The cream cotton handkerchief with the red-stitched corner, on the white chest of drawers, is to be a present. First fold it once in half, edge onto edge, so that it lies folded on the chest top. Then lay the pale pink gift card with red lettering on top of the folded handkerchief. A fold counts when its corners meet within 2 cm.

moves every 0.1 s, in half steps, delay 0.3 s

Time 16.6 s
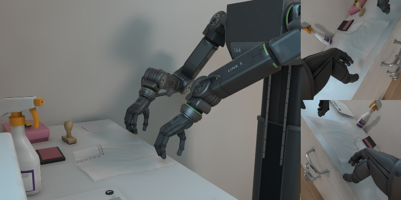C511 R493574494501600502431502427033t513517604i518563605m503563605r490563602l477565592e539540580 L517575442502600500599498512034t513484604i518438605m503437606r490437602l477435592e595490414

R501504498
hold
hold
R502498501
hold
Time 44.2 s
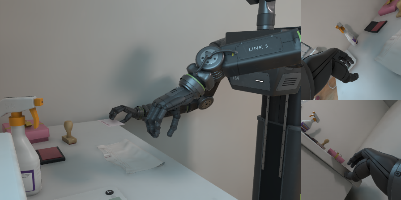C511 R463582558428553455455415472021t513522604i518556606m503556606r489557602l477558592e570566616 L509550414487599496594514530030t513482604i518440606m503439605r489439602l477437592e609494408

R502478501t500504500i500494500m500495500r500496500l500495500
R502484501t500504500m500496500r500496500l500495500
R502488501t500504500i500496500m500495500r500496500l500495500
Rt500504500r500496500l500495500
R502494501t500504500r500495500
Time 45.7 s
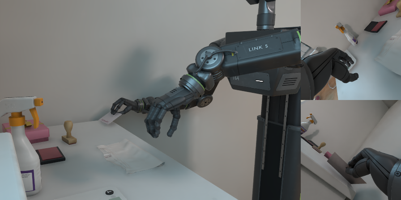C511 R463573558428553455455415472000t513533604i518543606m503542605r490540602l477540592e570564619 L509550414487599496594514530030t513482604i518440606m503439605r489439602l477437592e609494408

hold
R502496501
hold
hold
hold
R502488479504500493500
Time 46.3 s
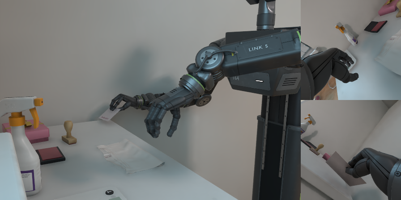C511 R462569557428553455455415472000t513533604i518543606m503542605r490540602l477540592e568563620 L509550414487599496594514530030t513482604i518440606m503439605r489439602l477437592e609494408

R504474453509500487500
R504456419513500478500
R506444398519502471500e422492481
R506438385521502468500
R510438382521502468500
R516444378520500470500
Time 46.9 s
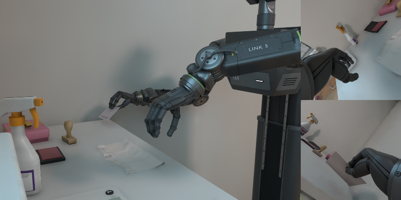C511 R462564548433561458448421468000t513533604i518543606m503542605r490540602l477540592e564563619 L509550414487599496594514530030t513482604i518440606m503439605r489439602l477437592e609494408

R523454377518500473500t500507498
R533466376512500479500
R540480375510500485500
R547488374505500489500
R549494375504500491500
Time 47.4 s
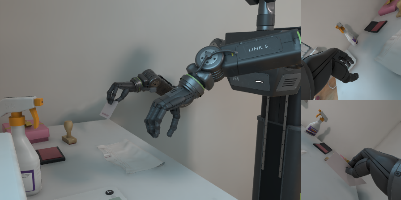C511 R465554522448580469432440459000t513533604i518543606m503542605r490540602l477540592e543562607 L509550414487599496594514530030t513482604i518440606m503439605r489439602l477437592e609494408

R551498376
R551500376e496508386
R552510378497498505500
R551518380493498514500
R548530390486500524500e529516441
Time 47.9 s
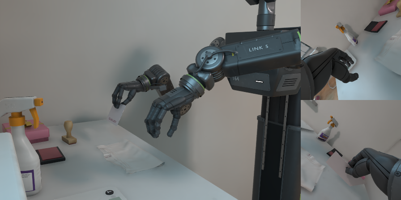C511 R475552495454585473427447457000t513533604i518543606m503542605r490540602l477540592e536566580 L509550414487599496594514530030t513482604i518440606m503439605r489439602l477437592e609494408

R545538402479500532500e522512464
R542548411477500538500e522512478
R538554419476498539500e535516470
R532560436481496533500
R527564455487496522500
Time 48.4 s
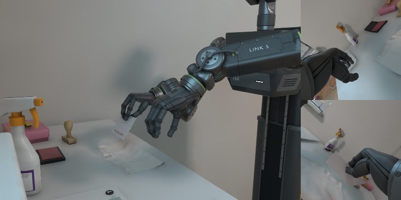C511 R484557470442575467436434462000t513533604i518543606m503542605r490540602l477540592e541569563 L509550414487599496594514530030t513482604i518440606m503439605r489439602l477437592e609494407

R516554477492498512500
R509540491495498506500
R504522497
R502510501499500502500
R501502503
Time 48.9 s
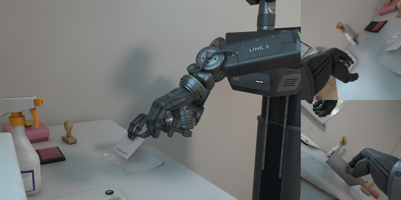C511 R490569458430558458450419470000t513533604i518543606m503542605r490540602l477540592e548572558 L509550414487599496594514530030t513482604i518440606m503439605r489439602l477437592e609494407

hold
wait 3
R497498505
hold
hold
hold
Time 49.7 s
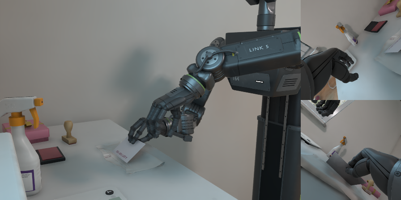C511 R490571458430557458451418470000t513533604i518543606m503542605r490540602l477540592e549573558 L509550414487599496594514530030t513482604i518440606m503439605r489439602l477437592e609494407

hold
R501502503502500496500t500504499i500497499
R501506503504500493500t500501500i500499500m500499500r500499500
R500508504506500487500t500499500i500501500m500501500r500501500l500501500
R500508504510500485500t500499500i500502500m500502500r500502500l500502500
R501506503512500479500t500498500i500505501m500503500r500503500l500503500
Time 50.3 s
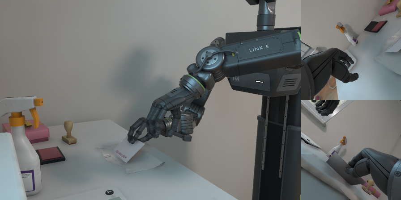C511 R489571458430558458451418470000t513533604i518543606m503542605r490540602l477540592e549573558 L509550414487599496594514530030t513482604i518440606m503439605r489439602l477437592e609494407

R503506504513500478500t500498499i500507501m500504500r500504500l500503500
R505504503514500476500t500492499i500514499m500510500r500512501l500512500
R508504506514500476500t500487500i500516499m500512500r500515500l499517501
R515500510512500479500t500483500i500516499m500515500r500517500l500520500
R521496515510500485500t500486501i500515500m500514501r500516499l500517500
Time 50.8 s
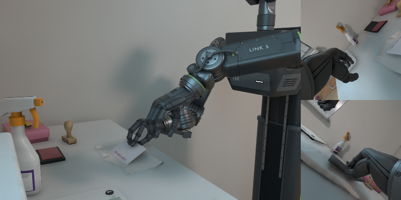C511 R490573459438569463441427464002t513530605i517544606m503545605r490543602l477542592e548572557 L509550414487599496594514530030t513482604i518440606m503439605r489439602l477437592e609494407

R530490520t500493500m500511500l501511499
R538480528l500506499
R543462548497500505500e509512540
R543444566492500512500l500501500e506514559
R532442574491500513500e504510564
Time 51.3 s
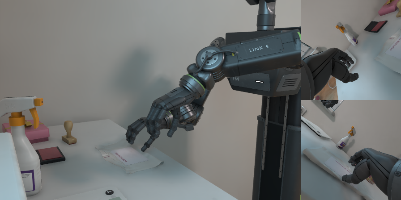C511 R493574461448579469432439459041t513511605i517566606m503565605r489566602l477567592e548572557 L509550414487599496594514530030t513482604i518440606m503439605r489439602l477437592e609494407

R519448570492500512500
R508454564495500511500
R505458561496500509500
R501458561496500507500
R501462556497500505500
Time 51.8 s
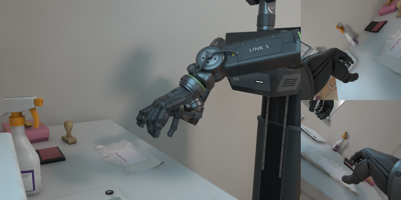C511 R501564473443575466436434461043t513511604i517568606m503567605r489568602l477570592e550574568 L509550414487599496594514530030t513482604i518440606m503439605r489439602l477437592e609494407

R498472539
R498486521
hold
R501498503
hold
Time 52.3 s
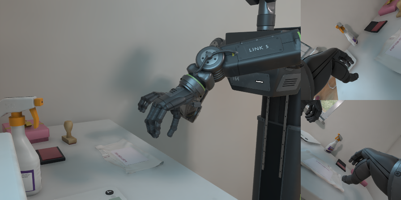C511 R501556485440571464439430463043t513511604i517568606m503568605r489568602l477570592e549574578 L509550414487599496594514530030t513482604i518440606m503439605r489439602l477437592e609494408

hold
hold
hold
R502500501
hold
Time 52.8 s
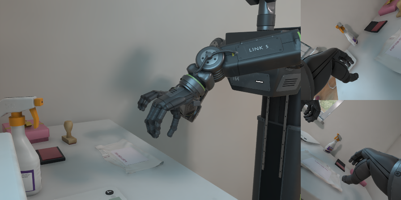C511 R501555486440571464439430463043t513511604i517568606m503568605r489568602l477570592e549574579 L509550414487599496594514530030t513482604i518440606m503439605r489439602l477437592e609494408

hold
hold
hold
hold
hold
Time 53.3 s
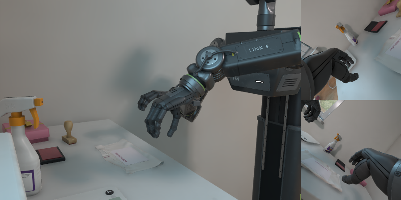C511 R501555486439571464439430463043t513511604i517568606m503568605r489568602l477570592e549574579 L509550414487599496594514530030t513482604i518440606m503439605r489439602l477437592e609494408

done
